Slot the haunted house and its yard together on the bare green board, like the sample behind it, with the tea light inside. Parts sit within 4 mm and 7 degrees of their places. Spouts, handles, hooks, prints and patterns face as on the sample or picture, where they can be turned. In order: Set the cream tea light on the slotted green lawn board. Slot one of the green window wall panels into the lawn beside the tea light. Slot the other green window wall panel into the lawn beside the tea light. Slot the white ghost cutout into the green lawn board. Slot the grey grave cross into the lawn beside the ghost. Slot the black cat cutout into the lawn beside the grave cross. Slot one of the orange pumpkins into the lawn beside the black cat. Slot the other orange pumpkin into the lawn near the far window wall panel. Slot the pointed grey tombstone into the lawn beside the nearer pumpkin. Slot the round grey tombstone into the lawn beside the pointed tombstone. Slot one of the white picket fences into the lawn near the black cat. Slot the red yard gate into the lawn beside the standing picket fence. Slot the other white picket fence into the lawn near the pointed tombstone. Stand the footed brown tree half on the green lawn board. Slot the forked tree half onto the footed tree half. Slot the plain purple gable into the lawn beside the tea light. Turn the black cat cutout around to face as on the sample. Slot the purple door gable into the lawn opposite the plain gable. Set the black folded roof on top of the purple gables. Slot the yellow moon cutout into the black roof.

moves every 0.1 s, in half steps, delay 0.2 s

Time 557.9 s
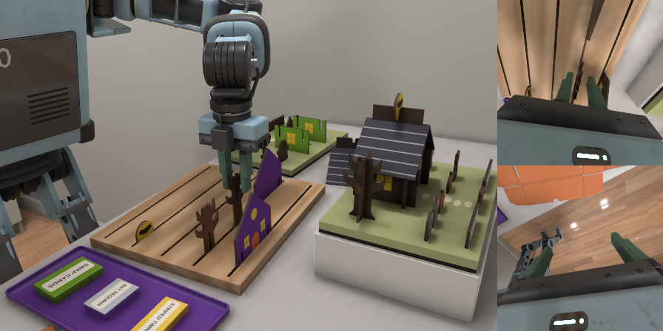C523 R336547337500600500432500426110e268493373 L487587425500600500587500451027e491523501

hold
hold
hold
hold
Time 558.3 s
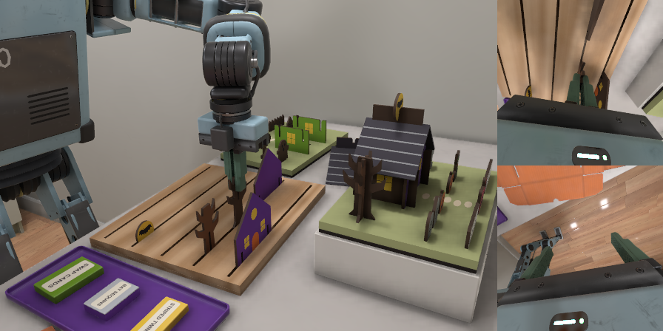C523 R336547337500600500432500426110e268493373 L487587425500600500587500451004e491523501

L500478500
L501456508e509474511
L504446537e516466540
L506448571500502502500
L512456592
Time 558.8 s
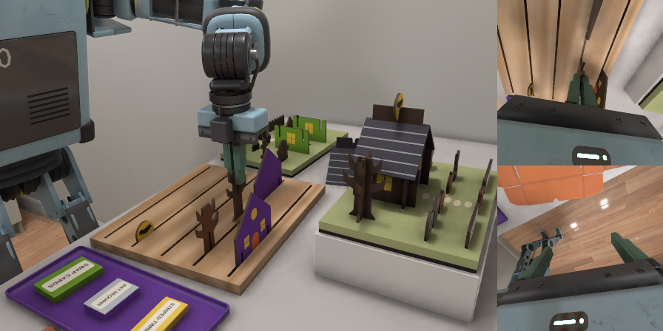C523 R336547337500600500432500426110e268493373 L487584425500600500587500451004e492520502

L513466602500502502500
L515474604502504500500
L517476602
L521480603502502500500e491480602
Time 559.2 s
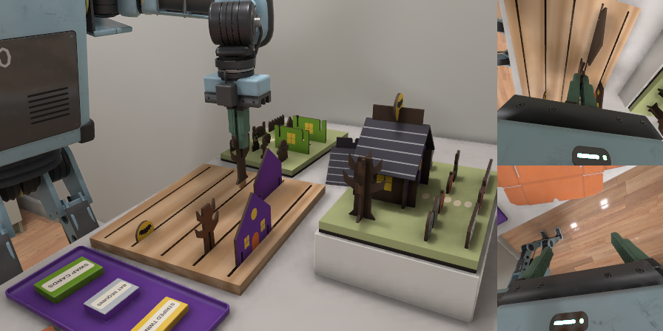C523 R336547337500600500432500426110e268493373 L490573444500600499587500450004e495515522

L524482605500504500500e483478603
L529484604e475482600
L533484600500502502500
L539488599502504500500
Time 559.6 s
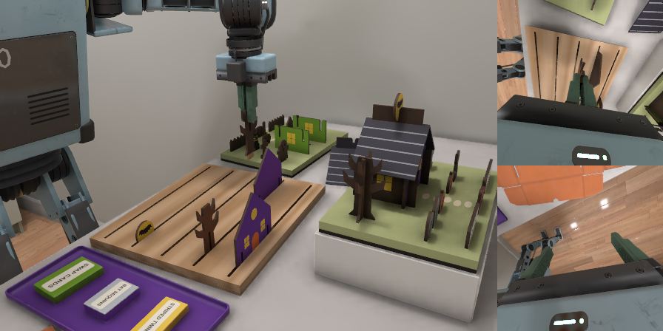C523 R336547337500600500432500426110e268493373 L494568467500600500585500448004e493511545

L543490597502504500500
L548490596
L554492595500502500500
L558494591500504500500
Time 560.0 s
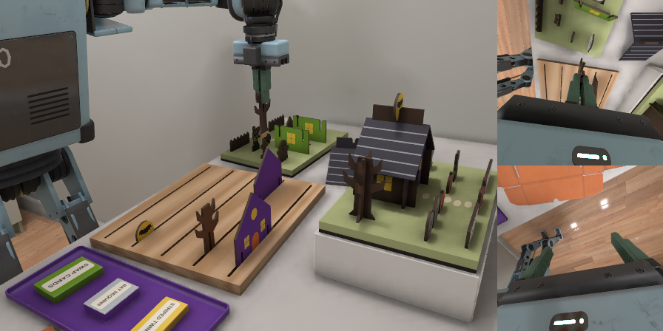C523 R336547337500600500432500426110e268493373 L502565489500600500584500445004e485508564

L563494587
L567496584502502500500
L569500582502504498500
L574502579
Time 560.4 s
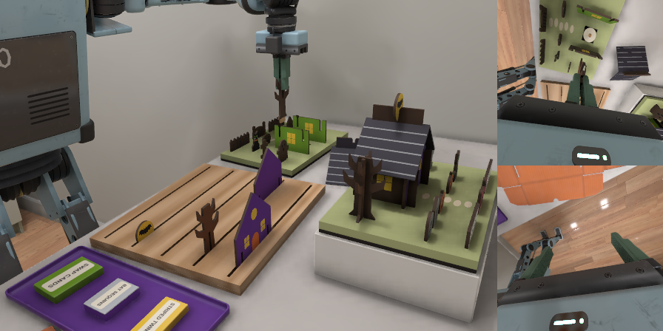C523 R336547337500600500432500426110e268493373 L515563509499600499583500444004e477506576

L576504577500504500500
L576512575
L573522570
L555536552502502498500
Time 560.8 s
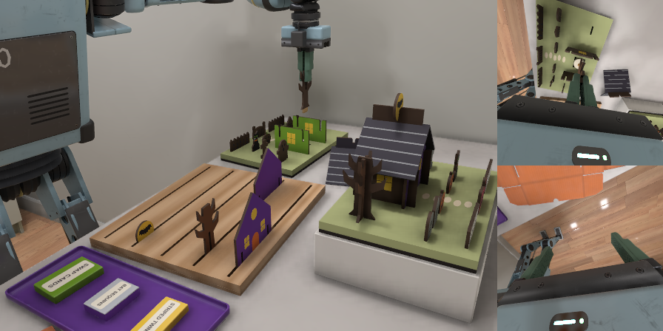C523 R336547337500600500432500426110e268493373 L529563525499600500582501442004e475506579

L537550532
L519554514500502498500
L506548503
L500536500
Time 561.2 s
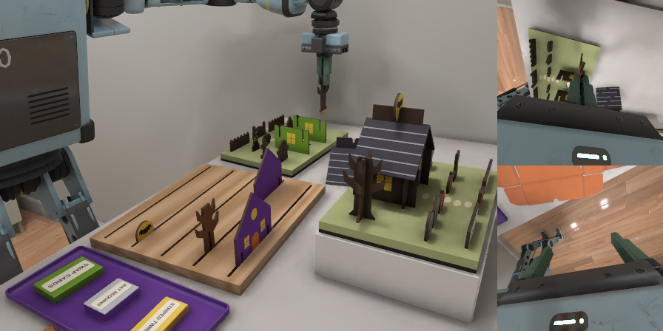C523 R336547337500600500432500426110e268493373 L544571539499600500581501441004e478508576

L498528500
L500520498
L500516498
L500508500
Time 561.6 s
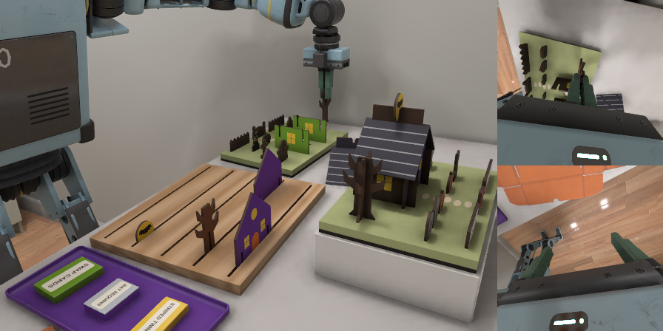C523 R336547337500600500432500426110e268493373 L545579539499600500580500440004e478509575

hold
hold
hold
hold
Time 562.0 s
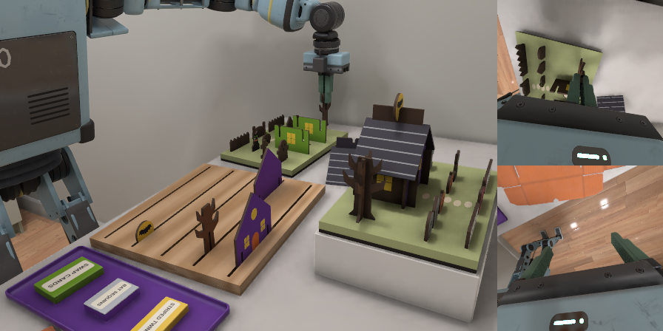C523 R336547337500600500432500426110e268493373 L545582539499600500580500440004e478510575

L500508500
L500516500
L500520498
L502520500
L500520500
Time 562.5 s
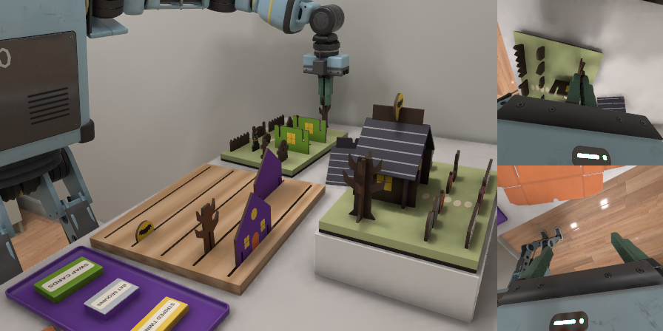C523 R336547337500600500432500426110e268493373 L545584539499600500580500440004e479510574

L500520500
hold
hold
hold
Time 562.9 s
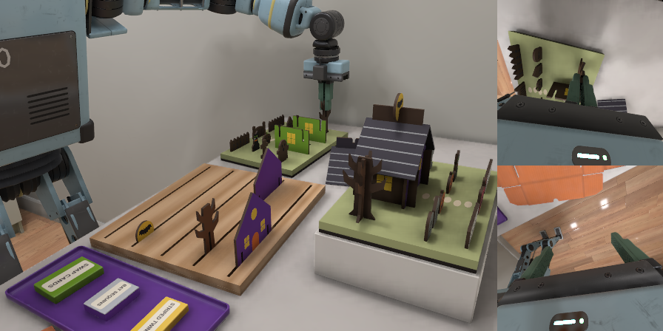C523 R336547337500600500432500426110e268493373 L545587539499600500580500440004e479511573

L500506502500500500514
L500502502
hold
hold
L500498498
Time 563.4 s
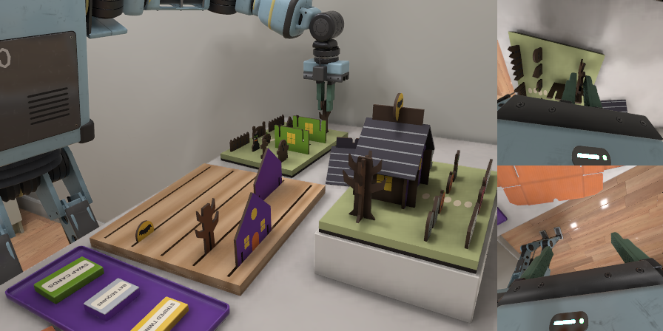C523 R336547337500600500432500426110e268493373 L545588539499600500580500440018e479511574

hold
hold
L500500500
L500496500
L500476500
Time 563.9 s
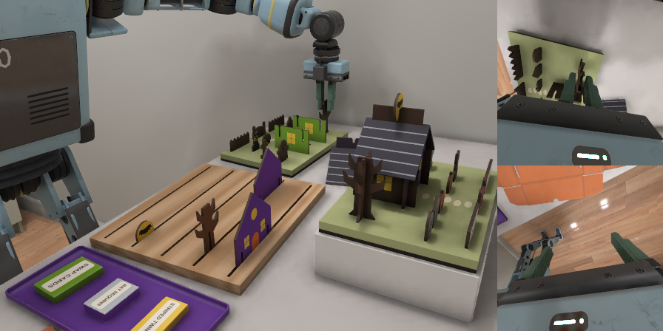C523 R336547337500600500432500426110e268493373 L545587539500600500580500440018e479511574

L496454496
L487438476
L477432453500498500509
L464446428
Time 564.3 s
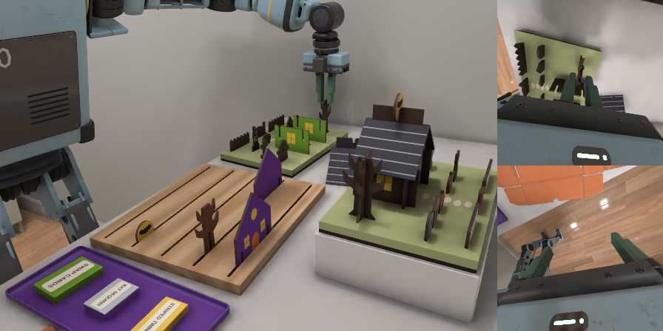C523 R336547337500600500432500426110e268493373 L544580538500600500580500440018e478510575

L456466411500498502500
L451480400500496502500
L451484398
L451488400500498500500
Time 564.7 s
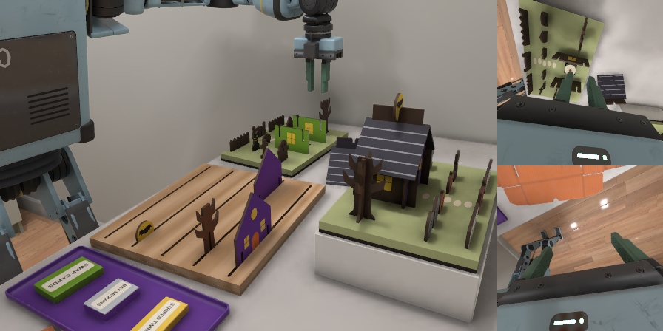C523 R336547337500600500432500426110e268493373 L536570521500600500581500442027e479508574

L451490400500498500500e527506457
L449492400500496502500e530504449
L449492398
L449496400500498500500
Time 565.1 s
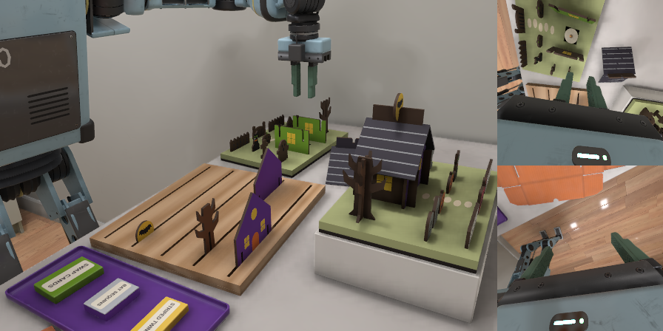C523 R336547337500600500432500426110e268493373 L525567499500600500583500444027e484510567

L451496400500498500500
L449498400500496500500
L449498398e523508422
L449500400498498500500e519504416
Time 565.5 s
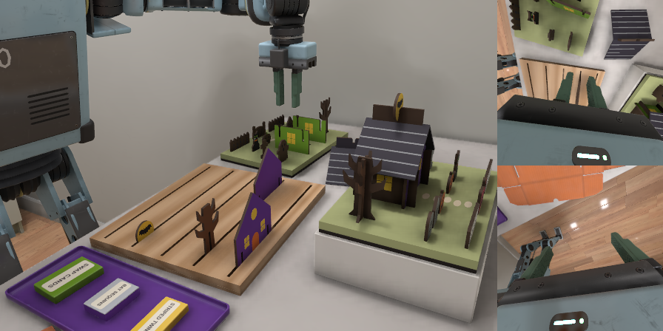C523 R336547337500600500432500426110e268493373 L515566480500600500584501445027e490513553

L449502400500498500500
L451504400500496500500
L451504400
L449506400
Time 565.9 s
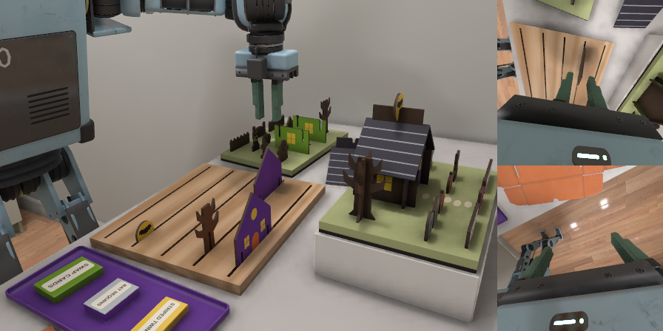C523 R336547337500600500432500426110e268493373 L502566455500600501585500447027e495515534

L449508400500498500500e493504403
L449510400500496500500e485502402
L451512402e477506403
L451518402498498500500e470510404
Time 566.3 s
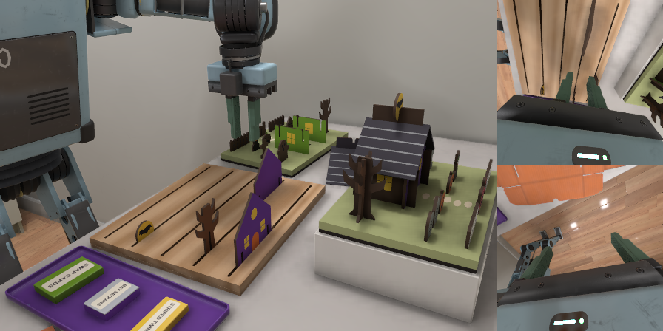C523 R336547337500600500432500426110e268493373 L490568433500600501586500449027e494517512

L452528408e466514410
L462538427498498500500e468516430
L475542451
L489542477
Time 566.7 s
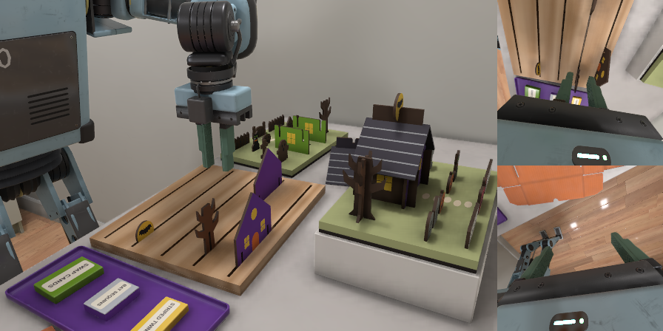C523 R336547337500600500432500426110e268493373 L480572412500600500587500450027e488519491

L499534494500500500500
L502518500
hold
hold
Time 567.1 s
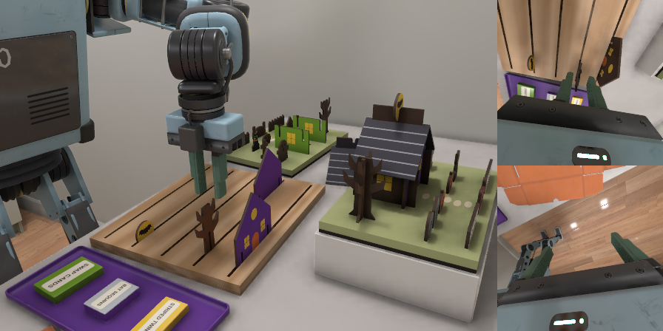C523 R336547337500600500432500426110e268493373 L477581407500600500587500451027e484523484

hold
L500518500
L498538500
L498544500
L500536500
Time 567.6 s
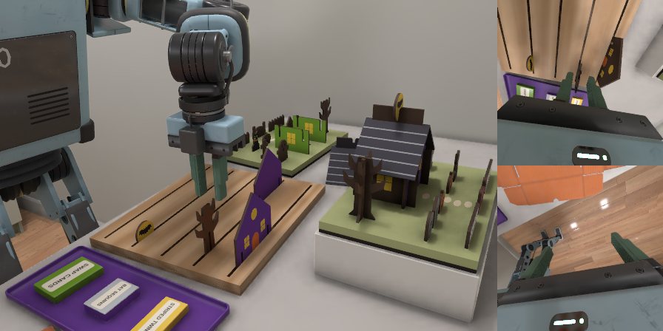C523 R336547337500600500432500426110e268493373 L478582407500600500587500451027e483524484

L500520500
hold
hold
L500500500500500500473
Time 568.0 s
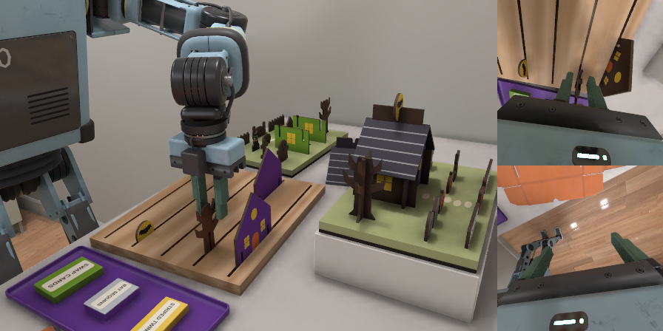C523 R336547337500600500432500426110e268493373 L477590407500600500587500451027e482528484

hold
hold
hold
hold
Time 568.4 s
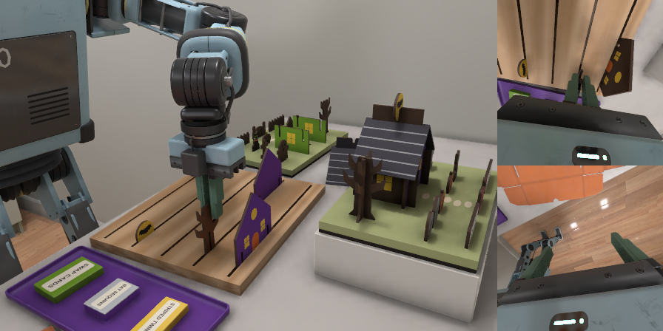C523 R336547337500600500432500426110e268493373 L477590407500600500587500451004e482528484

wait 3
L500478500
L503456506500502500500
L512444536500512500500
L521444567500522500500e539468565
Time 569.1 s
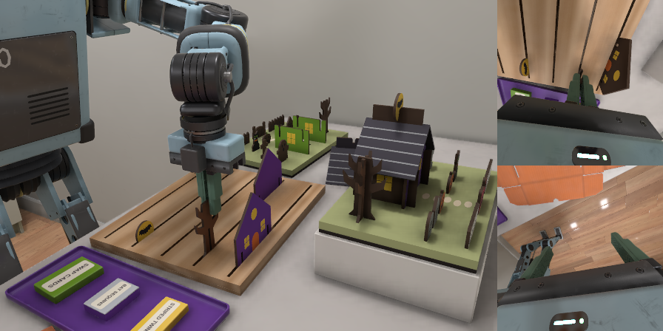C523 R336547337500600500432500426110e268493373 L477586407500600500587500451004e482527484

L527450585500528500500e541468583
L530458592500532500500e536476591
L532464594500532500500e530480594
L534466596502534500500e522480595
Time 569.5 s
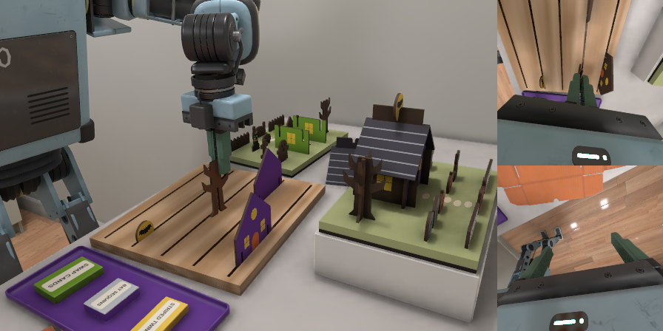C523 R336547337500600500432500426110e268493374 L482575422500600499577499437004e490521497

L536468597502534500500e515480596
L536472597500534502500e509480596
L538474597502534502500
L542472595500534500500
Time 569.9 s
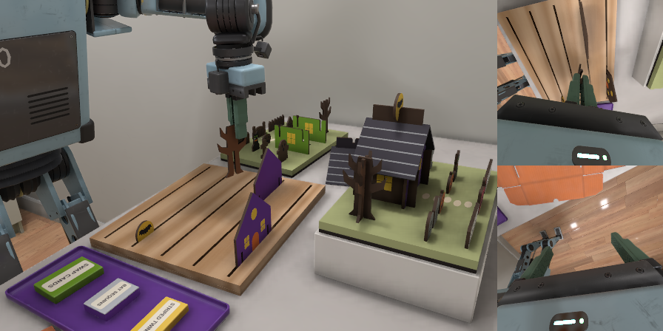C523 R336547337500600500432500426110e268493374 L490568443500600499558499419004e495516518

L544476595500534500500
L544478595502534500500
L546478594502534500500
L548478592500534500500
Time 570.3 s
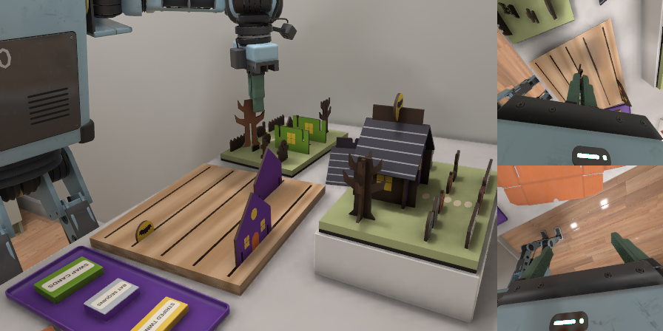C523 R336547337501600500432500426110e268493374 L499562465500600499535499406004e494513540

L550480592500536500500
L552480590500536500500
L554482591500534500500
L557484589500534498500
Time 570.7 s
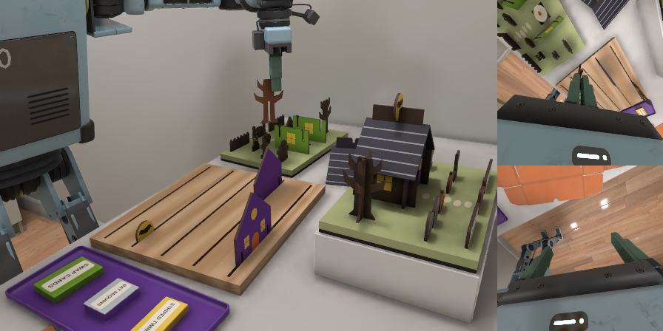C523 R336547337500600500432500426110e268493374 L510557485499600499509499400004e489510557

L559484587500536498500
L561486587502536500500
L563488585502536500500
L563492585500536498500
